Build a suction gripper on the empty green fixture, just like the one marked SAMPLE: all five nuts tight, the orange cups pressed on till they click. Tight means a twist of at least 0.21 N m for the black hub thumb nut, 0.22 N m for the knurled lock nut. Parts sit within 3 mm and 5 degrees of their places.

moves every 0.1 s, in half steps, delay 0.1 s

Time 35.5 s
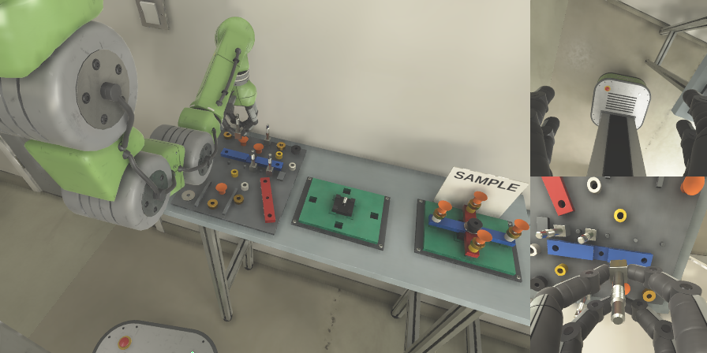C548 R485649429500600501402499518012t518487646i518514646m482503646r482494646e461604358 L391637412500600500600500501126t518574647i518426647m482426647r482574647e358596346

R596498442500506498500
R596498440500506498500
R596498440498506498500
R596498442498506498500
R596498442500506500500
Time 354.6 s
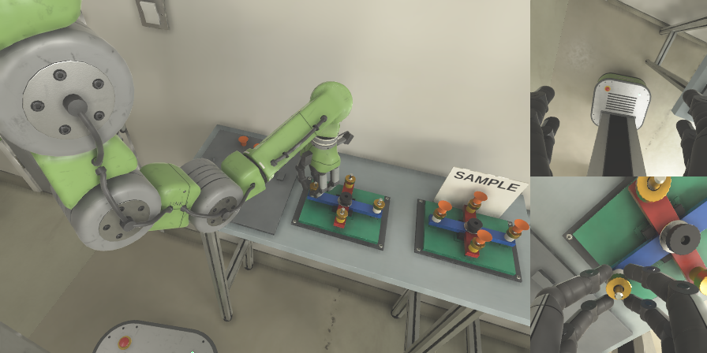C548 R531661388499600499572500430007t518488646i518511647m482511647r482488647e473608339 L391637412500600500600500501126t518574647i518426647m482426647r482574647e358597346

R498498500500406500500t500504500i500494500m500494500r500505500
R498498500500484500500t500499500i500499499m500494500r500505500
R498498498500564500500t499500500i500498499m500499499
R498498498500606500500t500504498i500493496m500493496r500506497
R498498498500614500500t500509496i500487494m500488493r500511494
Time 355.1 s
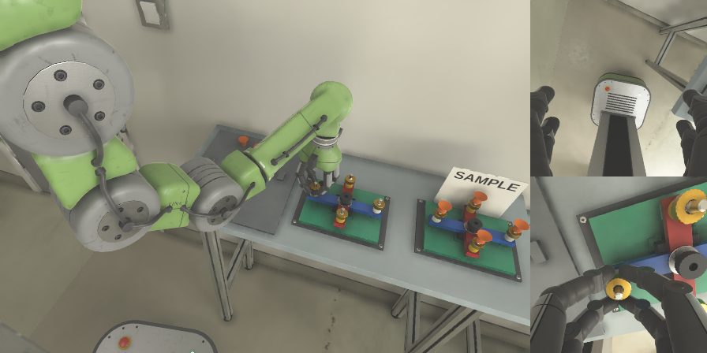C548 R531661389499600499576500436002t518490647i518508646m482508647r482493647e473608339 L391637412500600500600500501126t518574647i518426647m482426647r482574647e358597346

R496498497500614498500t500512495i500483493m500483492r500515492
R496498497500614498500i500485493m500484492
R496496499500616500500
R498498500500616500500
R498498500500614500500
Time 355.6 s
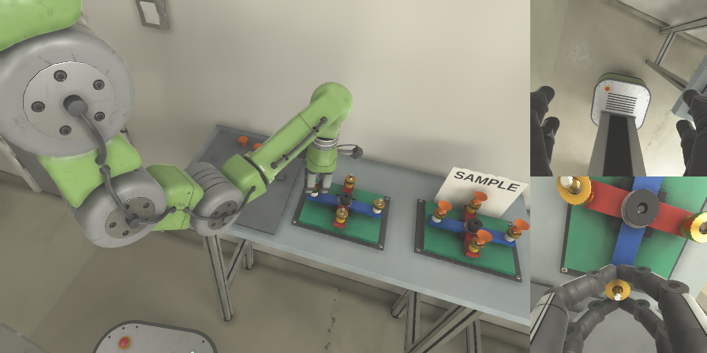C548 R530661388499600500485500401000t518493646i518504645m482506646r482494646e473611338 L391637412500600500600500501126t518574647i518426647m482426647r482574647e358597346

R498498500500614500500
R498498498500614500500
R498498498500614500500
R498498498500614500500
R498498498500614500500
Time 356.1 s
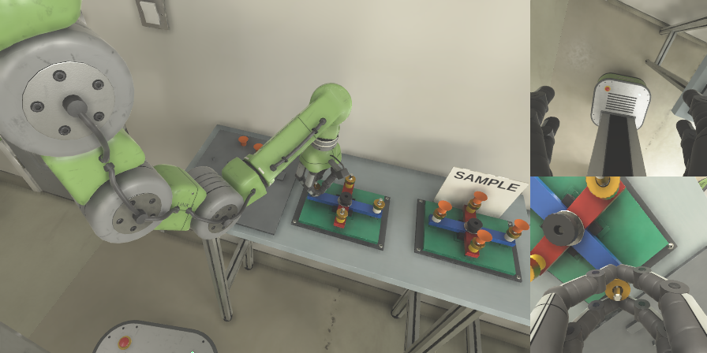C548 R530662388500600501405500470000t518493646i518504645m482506646r482494646e473614338 L391637412500600500600500501126t518574647i518426647m482426647r482574647e358597346

R498498498500614500500
R498498498500614500500
R498498498500614500500
R498498498500614500500
R498498498500614500500
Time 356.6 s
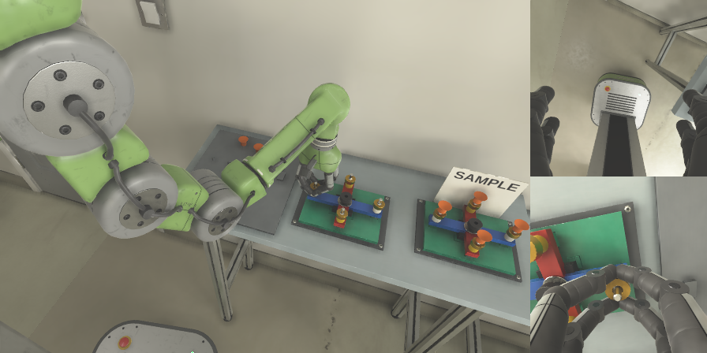C548 R530662389501600501418500557000t518493646i518504645m482506646r482495646e473615338 L391637412500600500600500501126t518574647i518426647m482426647r482574647e358597346

R498498498500614500500
R498498498500616500500
R498498498500614500500
R496498497500614500500
R496498497500614500500
